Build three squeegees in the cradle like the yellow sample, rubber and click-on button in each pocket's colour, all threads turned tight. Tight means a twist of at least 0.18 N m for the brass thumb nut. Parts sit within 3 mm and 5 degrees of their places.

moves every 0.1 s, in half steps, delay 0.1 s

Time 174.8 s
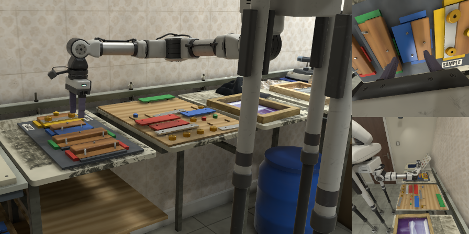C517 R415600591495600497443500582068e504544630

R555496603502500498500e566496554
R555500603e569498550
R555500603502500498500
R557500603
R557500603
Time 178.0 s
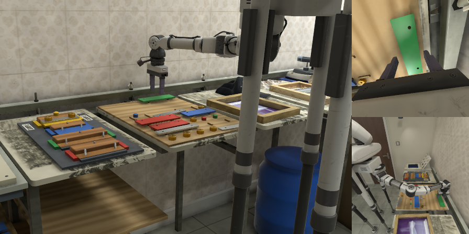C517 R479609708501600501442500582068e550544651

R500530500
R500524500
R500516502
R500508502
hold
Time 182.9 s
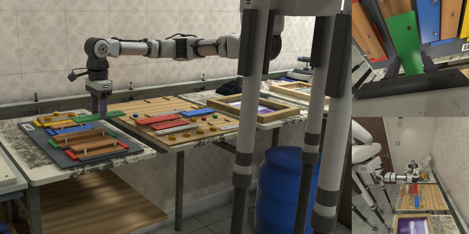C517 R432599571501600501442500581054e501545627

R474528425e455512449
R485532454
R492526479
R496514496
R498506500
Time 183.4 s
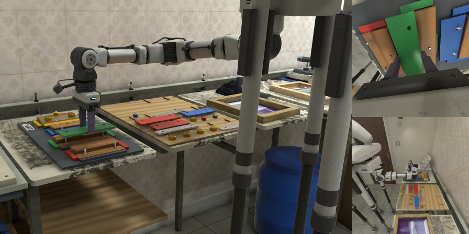C517 R427606558500600501442499581054e494548619

R500502500
hold
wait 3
R500502500
R500508500
R500512498
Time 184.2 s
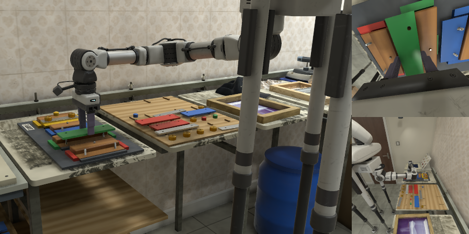C517 R427606558500600501442499581054e494548619

R500512498
R500510500
R500510500
R500510500
R500512500
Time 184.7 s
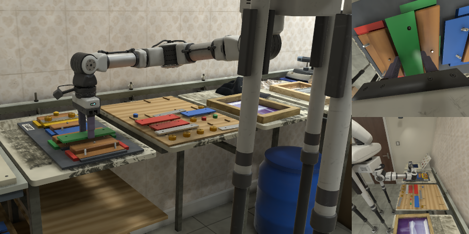C517 R427610557500600501442500581054e494550619

hold
R500502500500502500510
R500500500500502500508
R500500500500500500500
hold
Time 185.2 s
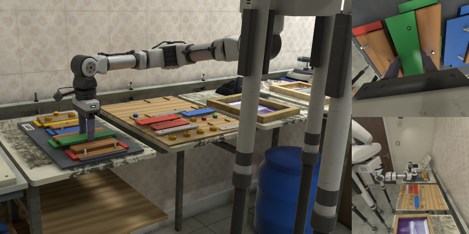C517 R427611558500600501442499582064e494551618

hold
hold
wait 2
R500482500
R502462502500500500481
R513450513e506470517
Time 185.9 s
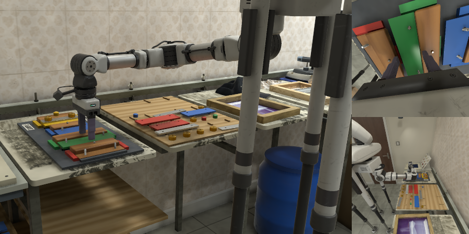C517 R428606558500600501442499582062e494549619

R527452529
R548462554
R564476574
R573490585e582500574
R575496585e587502568
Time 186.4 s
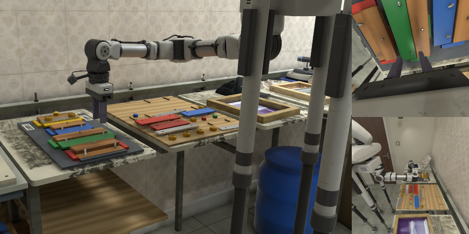C517 R440599572500600501442499582043e507546632

R577500585e592500563
R577502585e596502557
R577502587e601498552
R577500587
R577500587
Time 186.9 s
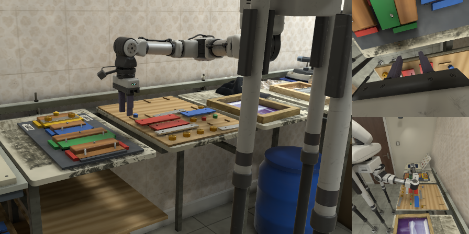C517 R462599596500600500442500582043e533546647

R577500585
R577500585502500500500e610496522
R577500585e613490517
R577500587e612490508
R577502587500502498500e609496500
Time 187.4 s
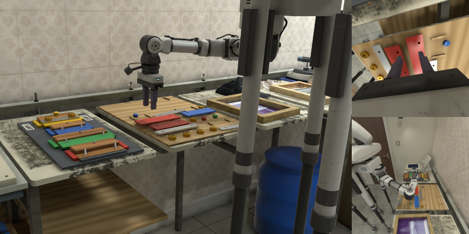C517 R479599615500600501442499582043e562546652

R575502585e603496493
R573500583e600492489
R566500574e588494486
R555500563e570490486
R537500544e546494489
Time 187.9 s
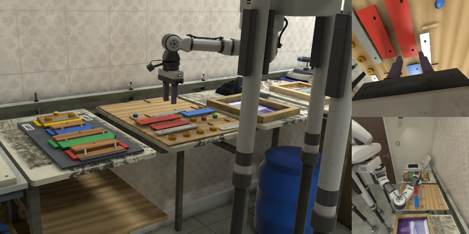C517 R497599635500600500443500582043e586544649

R525500529
R513500513
hold
hold
hold
B499502500
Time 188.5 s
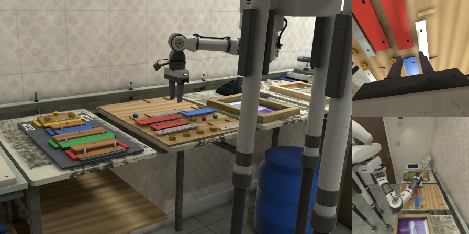C517 R500599639500600501443500582043e590544648

B494507500
B488514500
R498498498 B481522500
B476529500
B471535500
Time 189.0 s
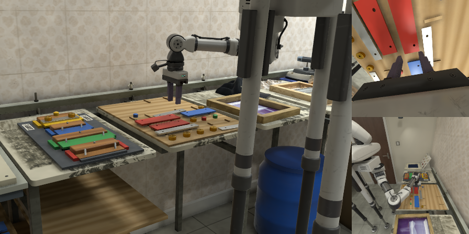C517 R497599629500600500443500582043e588544638

B468539500
B466541500
B465541500
B466541500
B468539500
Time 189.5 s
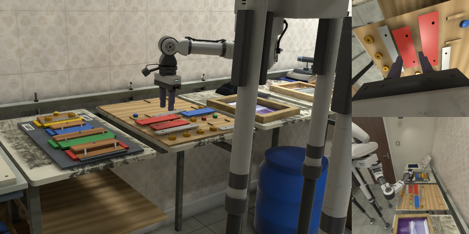C517 R489599600500600501443500582043e580544612

B471535500
B475530501
B480524500
B486516500
B493508500
